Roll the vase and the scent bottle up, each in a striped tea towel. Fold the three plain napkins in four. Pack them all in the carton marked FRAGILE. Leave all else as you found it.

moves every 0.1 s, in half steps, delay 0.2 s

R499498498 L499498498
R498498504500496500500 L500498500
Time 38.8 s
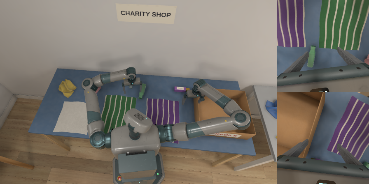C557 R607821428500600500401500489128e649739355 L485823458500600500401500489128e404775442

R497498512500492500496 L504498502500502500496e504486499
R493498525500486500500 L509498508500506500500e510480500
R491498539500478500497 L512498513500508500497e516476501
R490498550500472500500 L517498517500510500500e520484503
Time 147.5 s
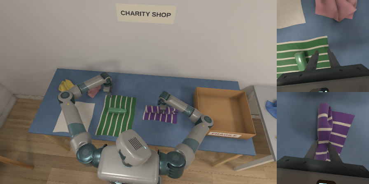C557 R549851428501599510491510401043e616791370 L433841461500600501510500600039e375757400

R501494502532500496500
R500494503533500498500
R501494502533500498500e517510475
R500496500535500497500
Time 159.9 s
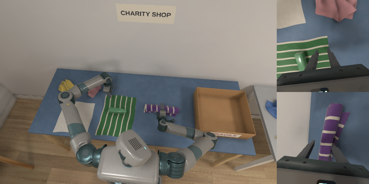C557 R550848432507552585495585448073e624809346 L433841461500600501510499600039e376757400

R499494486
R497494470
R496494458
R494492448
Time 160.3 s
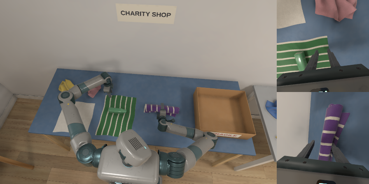C557 R550847430508553585495585447073e625809345 L433841462500600500510500600039e376757400

R494492445497502500500
R495492459488502501500e500494507
R493492478478500501497
R493488490471500501500
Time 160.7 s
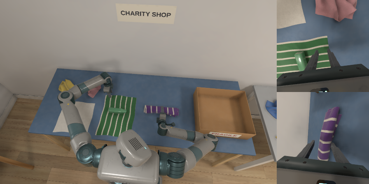C557 R549846421508555583494584445073e625810343 L433841461500600501510499600039e376757400

R491484494467500502500
R489480496465500503500
R489478496465500503500
R490480497467500502500
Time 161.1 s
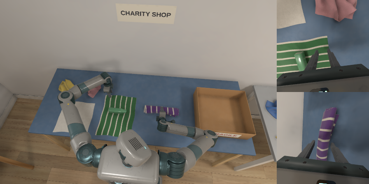C557 R547844420507568573493574433070e624806348 L433841462500600501510500600039e376757400

R487482500468500504496
R482482503472500503500
R478482507478500501497
R473482510483500500500
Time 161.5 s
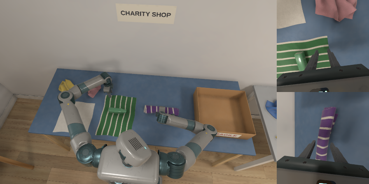C557 R545841420505583556492556418066e621800359 L433841461500600501510499600039e376757400

R467484512484500502497
R460484517484500502500
R458484521484500502497
R453484524484500502500
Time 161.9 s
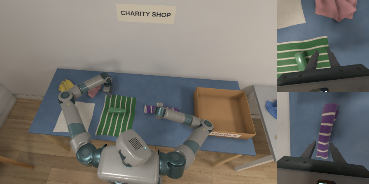C557 R539838423505588546492547412060e615798367 L433841461500600501510499600039e376757400

R453486524484500502500
R467488517
hold
hold
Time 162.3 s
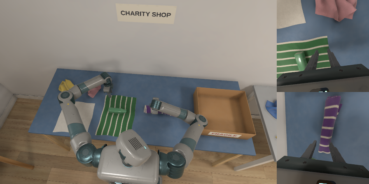C557 R531836427504593538491538408057e606796375 L433841462500600501510500600039e376757400

R500498497
hold
hold
hold
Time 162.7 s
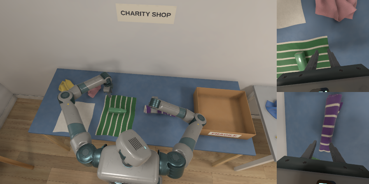C557 R531836428504593538491538408057e605795375 L433841461500600501510499600039e375757400

hold
R502500499
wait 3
R482494509493500500497e483476525
R461490519488500501500e468458544
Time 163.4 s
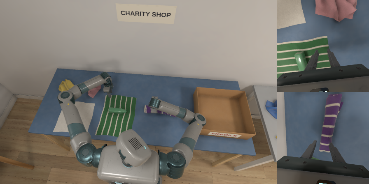C557 R531836428504593538491538408057e605796375 L433841461500600501510499600039e375757400

R446486528484500502497e449458552
R444488529484500502500e443470547
R444490529484500502497e442466546
R447490529484500502500e445460543
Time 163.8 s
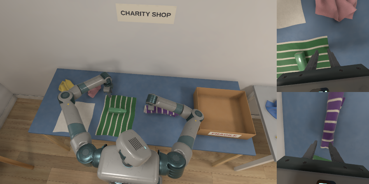C557 R524835432503595531491531405051e601790381 L433841461500600501510499600039e376757400

R449492528484500502497e444466539
R451494524485500503496e442478533
R452498523487500502500
R455498523491500502500
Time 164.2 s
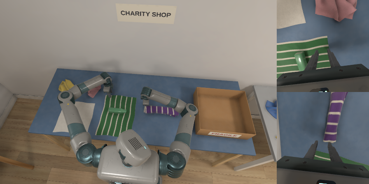C557 R514833437503598520491521403044e590784389 L433841461500600501510499600039e375757400

R456500525494500502500
R455500523496500501500
R455502523496500501497
R455502523496500501500
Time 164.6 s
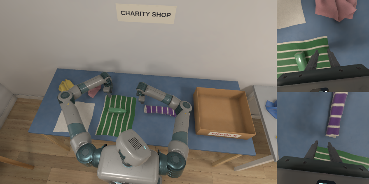C557 R504834443502599513491514401044e577782394 L433841461500600501510499600039e375757400

R456504525494500502500
R456506525494500502500
R455506523494500502500
R455508523496500501500
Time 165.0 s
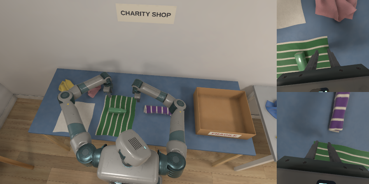C557 R496835447501600509491509401041e567781397 L433841461500600501510499600039e375757400

R455508523496500501497
R455510523496500501500
R455512523496500501500
R454514522496500501500
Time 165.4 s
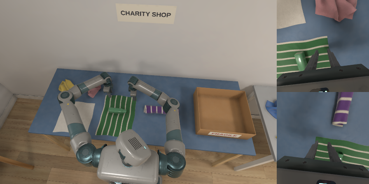C557 R488837452501600505491506401038e558780399 L433841461500600501510499600039e375757400

R458514521496500501500
R461512519496500501500
R469510515
R477506509498500501500
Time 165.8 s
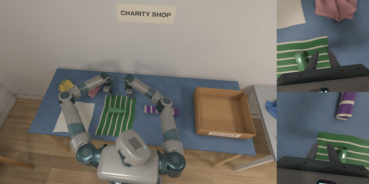C557 R480839456501600501491501400038e546778399 L433841461500600501510499600039e375757400

R489504506
hold
hold
hold
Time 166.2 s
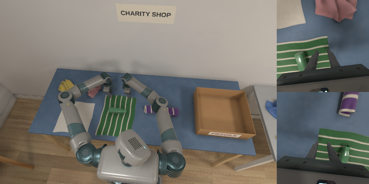C557 R476841458500600500491500400038e538777399 L433841461500600501510499600039e375757400

hold
hold
R502496496
hold
hold
R502496496
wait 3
R500504497 L502504499
R502514499 L503512500
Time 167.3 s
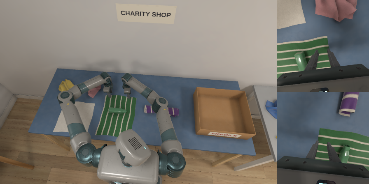C557 R476841458500600500490500400038e538777399 L433841461500600501510499600039e375757400

R502526499 L503526500
R502536499 L503536500
R502544499 L503544500498500501500
R502548499 L504548502500500500497
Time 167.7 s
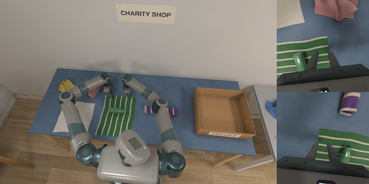C557 R476844458500600500490500400038e537778399 L433844462500600501510499600039e376758400

R504546499 L502546503
R503542498 L501544502
R500534497 L501534502500498500500
R502524499 L502524499
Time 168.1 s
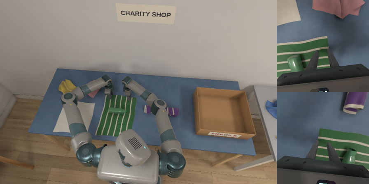C557 R476854459500600500491500400038e535783397 L433854463500600500510500600036e378764401

R502512499 L503512498
hold
hold
hold
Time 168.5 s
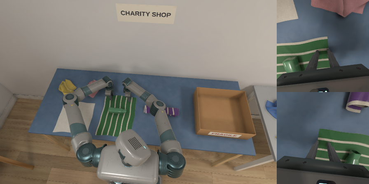C557 R476857459500600500490500400038e534785396 L433857463500600500509500600036e379766401

R502498496 L502498499
R502500496 L502500499
R502502496 L502502499
R502504496 L500504497
R502506496500500500489 L500504497500500500490
L500506497
